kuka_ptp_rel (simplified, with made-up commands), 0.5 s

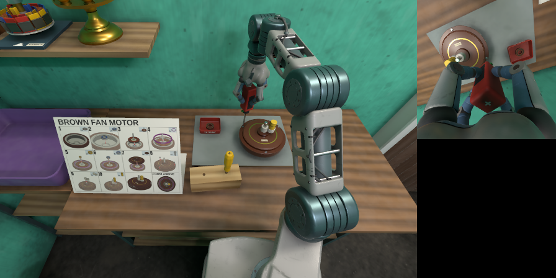R joints 16 -37 34 61 1 85 -13, 654 120 1049, 1 0 -100, 83 56 1, 34, tips 0 -25 156, 28 0 156, 0 28 156, -26 0 157. Torso joints 589. Base. Head 9 51. Camera 14 175 1555, 62 10 -78, 16 -99 0

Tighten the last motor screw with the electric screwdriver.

PTP_REL {A1 0.39, A2 -0.85, A3 -0.71, A4 1.09, A5 0.09, A6 -0.41, A7 0.37}
GRIP(19.2)
